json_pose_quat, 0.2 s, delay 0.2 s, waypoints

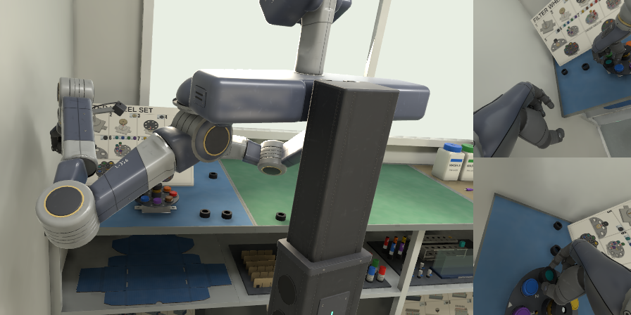R 513 211 63, 0 0 -100, 71 70 1, 15, tips 15 25 124, 16 66 125, 7 46 62, -10 43 56, -22 41 51. L 372 420 217, 0 1 -100, -100 0 0, 26, tips 15 -18 125, 15 -75 125, 7 -43 74, -10 -40 66, -22 -39 60. Base. Camera -666 556 613, 82 -48 -32, -47 -88 11
{"right": {"position": [0.513, 0.211, 0.063], "rotation": [0.001, 0.388, 0.922, 0.002], "gripper": 0.015, "thumb": [0.015, 0.025, 0.124], "index": [0.016, 0.066, 0.125], "middle": [0.007, 0.046, 0.062], "ring": [-0.010, 0.043, 0.056], "little": [-0.022, 0.041, 0.051]}, "left": {"position": [0.372, 0.420, 0.217], "rotation": [0.001, -0.707, 0.707, 0.003], "gripper": 0.026, "thumb": [0.015, -0.018, 0.125], "index": [0.015, -0.075, 0.125], "middle": [0.007, -0.043, 0.074], "ring": [-0.010, -0.040, 0.066], "little": [-0.022, -0.039, 0.060]}, "base": [0.000, 0.000, 0.000]}

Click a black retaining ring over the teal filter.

{"right": {"position": [0.513, 0.210, 0.047], "rotation": [0.000, 0.390, 0.921, 0.000], "gripper": 0.001, "thumb": [0.020, 0.061, 0.109], "index": [0.021, 0.032, 0.109]}, "left": {"position": [0.373, 0.420, 0.216], "thumb": [0.015, -0.019, 0.125], "middle": [0.007, -0.044, 0.074], "ring": [-0.010, -0.040, 0.065], "little": [-0.021, -0.039, 0.059]}, "base": [0.000, 0.000, 0.001]}
